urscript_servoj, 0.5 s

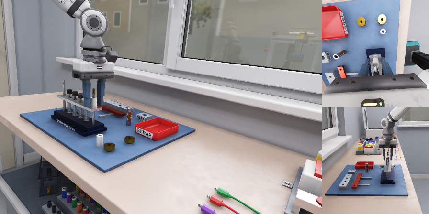R joints 39 22 106 0 52 -129, 448 -319 113, 1 0 -100, -100 2 -1, 34. Torso joints 429. Base. Camera 68 -847 284, 78 57 -26, 61 -79 10
servoj([0.6889, 0.3883, 1.8469, 0.0031, 0.9014, -2.2447])
rq_move(176)
set_torso([0.429])
set_base([0.000, 0.000, 0.0000])

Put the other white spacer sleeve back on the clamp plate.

servoj([0.6892, 0.3382, 1.8007, 0.0032, 0.9981, -2.2448])
set_base([0.000, 0.000, 0.0001])
